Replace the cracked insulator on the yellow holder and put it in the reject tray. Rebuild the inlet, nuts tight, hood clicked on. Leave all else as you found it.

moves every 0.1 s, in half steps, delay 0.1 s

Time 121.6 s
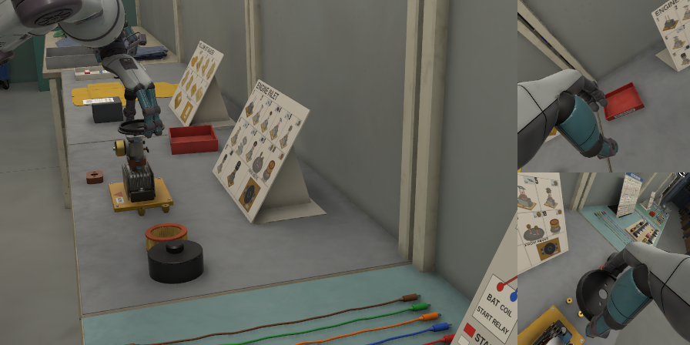C518 R426597652500600500560500420106t522497654i534624655m508623654e402512568 L386574790500600501405500470070t521487653i534397655m509397654e273574834

R537568387499458498500e437574359
R535574388499460498500e427586362
R536574390501460498500e413594363
R537576389501458498500e398600367
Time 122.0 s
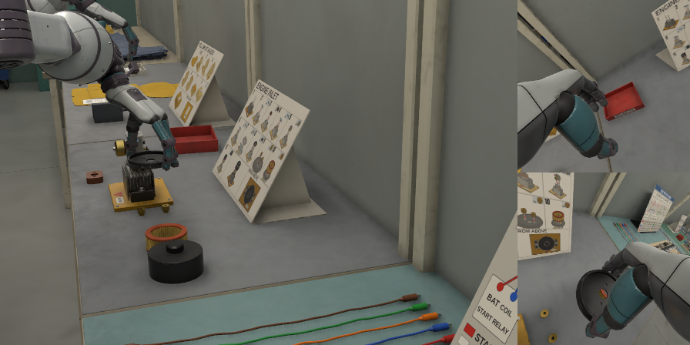C518 R434611628500600500581500442106t522497654i534624655m508623654e389527538 L386574790500600501405500470070t521487653i534397655m509397654e273574834

R536576390502458499500
R533572396502462499500e386618395
R530568408501466498500e394610418
R522568434501478498500e427578451 Le504504499
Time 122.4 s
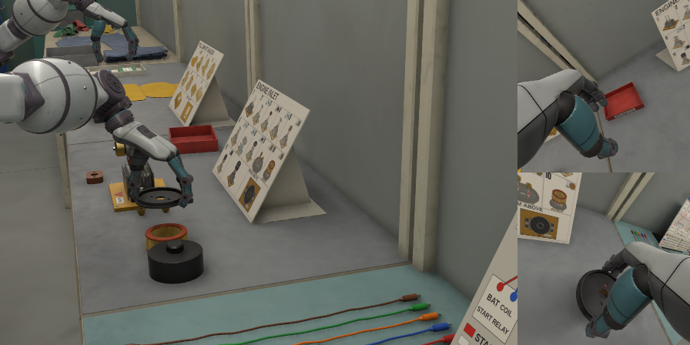C518 R442626606499600500595501468106t522497654i534624655m508623654e368549514 L386574790500600501405500470070t521487653i534397655m509397654e273574834

R512566466501488498500
R505558488
R501544496
R500520500
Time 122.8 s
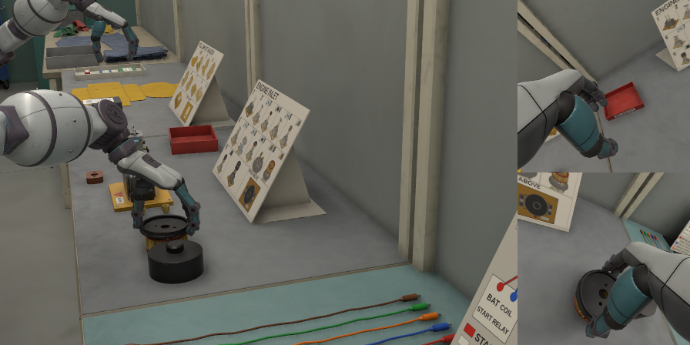C518 R444639599500600500597500476106t522497654i534624655m508623654e358560507 L386574790500600501405500470070t521487653i534397655m509397654e273574834

R500506500
hold
Rt499514502i499496501m501490501
Rt499510502i499497501m501493501
R500500500t500504500i500499500m500498500
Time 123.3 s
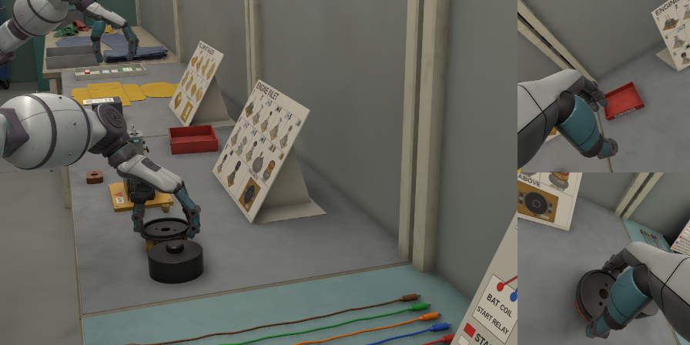C518 R444640599501600501597499476107t522497654i534624655m509623654e358560508 L386574790500600501405500470070t521487653i534397655m509397654e273574834

R500498500t500499500i500501500m500501500
hold
Rt501500500i500503499m500502500
Rt501500500i500503499
